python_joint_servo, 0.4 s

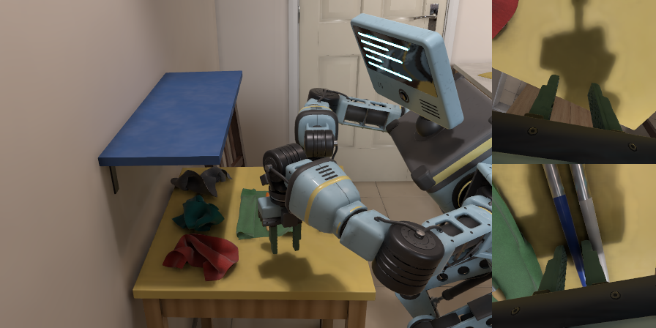R joints 142 9 -90 98 -79 90 0, 469 35 15, 0 1 -100, -100 0 0, 21. L joints 143 47 -84 98 100 -104 -22, 557 260 72, 1 1 -100, -96 -26 -1, 40. Torso joints 175. Base. Camera 561 1156 715, 8 -90 -44, -100 -6 -5
right.servo_j([2.480, 0.157, -1.564, 1.717, -1.373, 1.569, -0.008])
right.gripper.move(0.021)
left.servo_j([2.489, 0.824, -1.462, 1.712, 1.739, -1.811, -0.391])
left.gripper.move(0.040)
torso.move(0.175)
base.move(0.000, 0.000, 0.000)

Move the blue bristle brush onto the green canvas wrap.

right.gripper.move(0.018)
